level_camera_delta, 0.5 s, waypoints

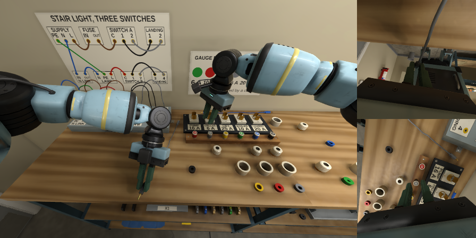R 119 323 364, -12 99 -5, -51 -1 86, 23. L -105 394 140, -19 68 -71, 96 -1 -27, 12. Base. Head 0 42. Camera 470, 0 67 74, 100 0 0

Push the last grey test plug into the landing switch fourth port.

R460505539501458498500 L477496489500507501488 B500500500 E500500
